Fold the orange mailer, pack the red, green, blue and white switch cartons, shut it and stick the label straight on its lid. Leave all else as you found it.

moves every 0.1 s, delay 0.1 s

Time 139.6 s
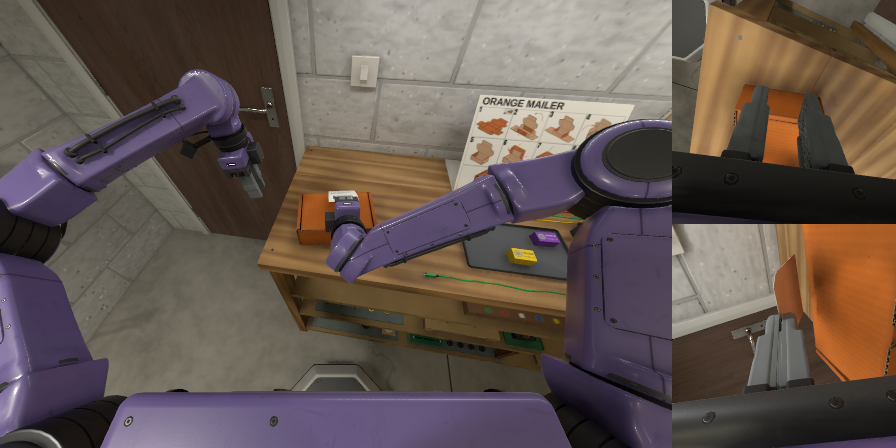C552 R507604348495535594502594465000e581540299 L458598353509600500496500600028e398556291 E500552

R500526493 L556512528500500506500e559500534
R500525491 L556511528501500506500e563500530
R500522491 L557512526501500506500e566501525
R501516494 L562514517e563505520
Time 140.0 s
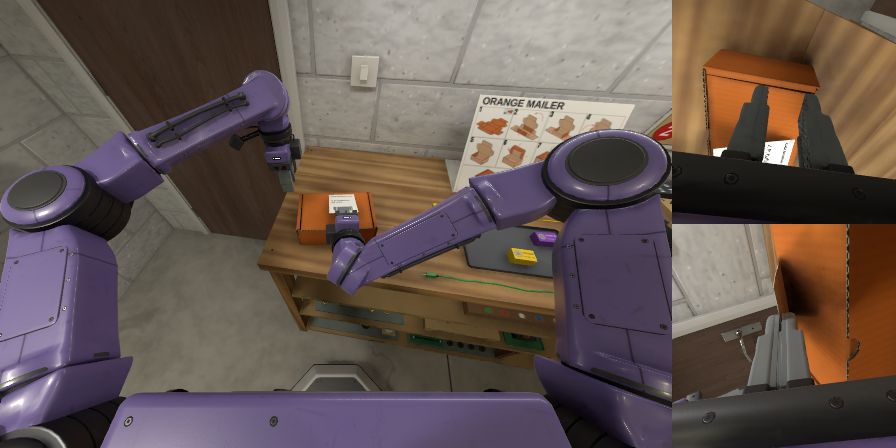C552 R507612346495535594502594465000e578544301 L476602363502600499496501600028e419556302 E500552

R500509497 L566515507e560506515
L570516499e558507510
L568518496e556509506
L553525496
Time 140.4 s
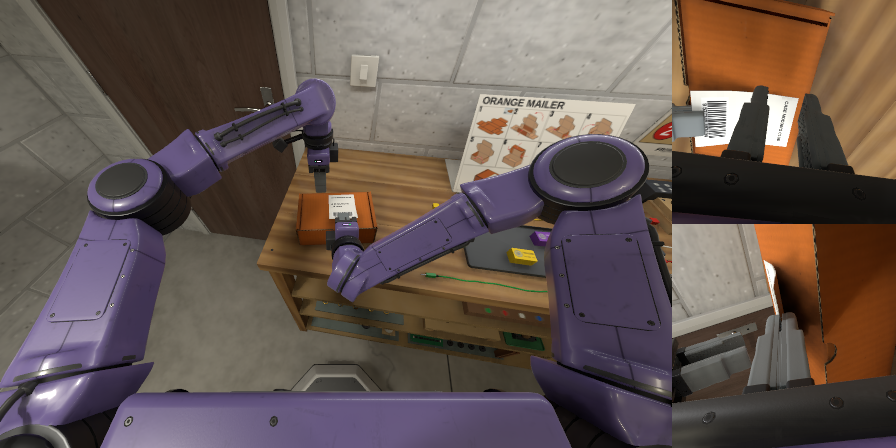C552 R507614345495535594502594465000e577546302 L498607364500600499496501600028e438558306 E500552

L534532497
L516536499
L506533500
L501523500
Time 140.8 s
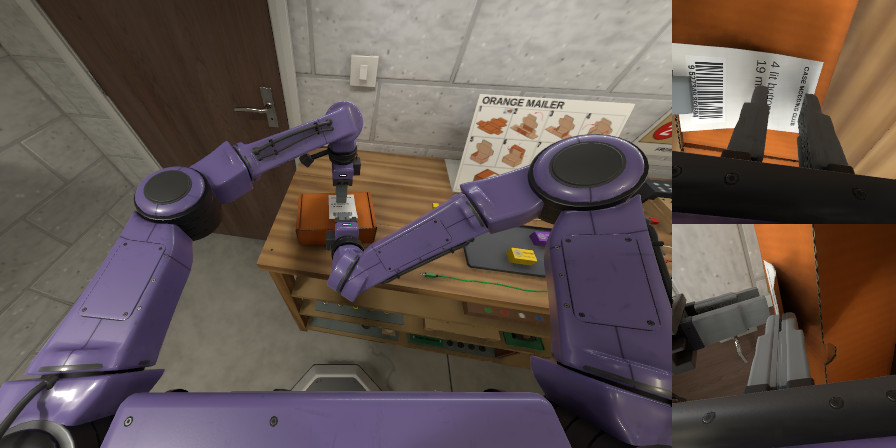C552 R507614345495535594502594465000e577546302 L506617364500600500496500600028e445562307 E500552

hold
hold
hold
hold
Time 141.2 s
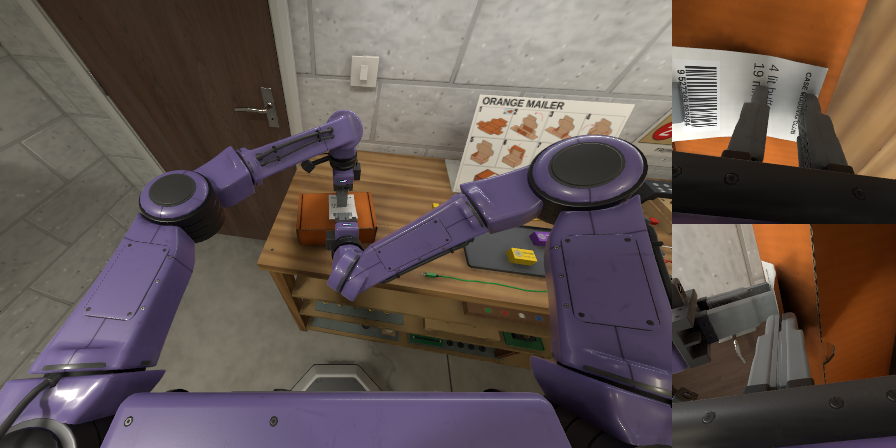C552 R507615346495535593502594465000e577546302 L506619364500600500496500600028e445563307 E500552

hold
R501498498500500500514
R501495488496500500500
R505492478489501499500e514490493
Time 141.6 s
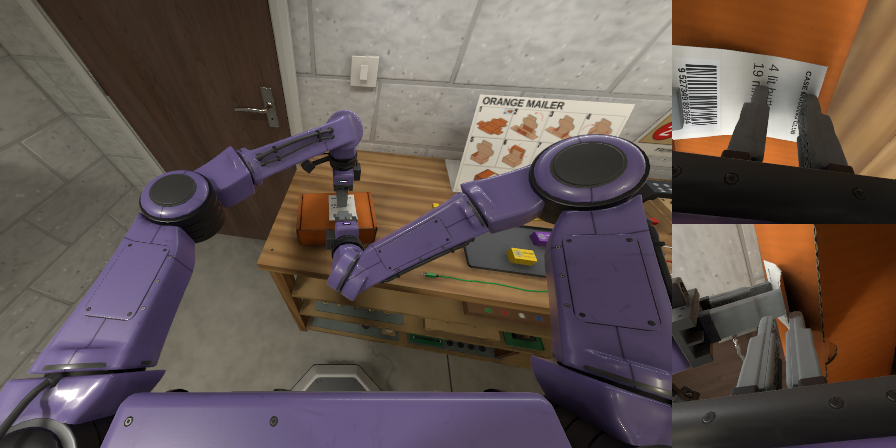C552 R507614345495536593502593464015e578545302 L507619364500600500496500600028e445563307 E500552

R520486481479501499500
R538480492470501498526 L500504500
R552476501464500499500e580487456 L500494498
R558474505462499500519e579498452 L501483494e496493499
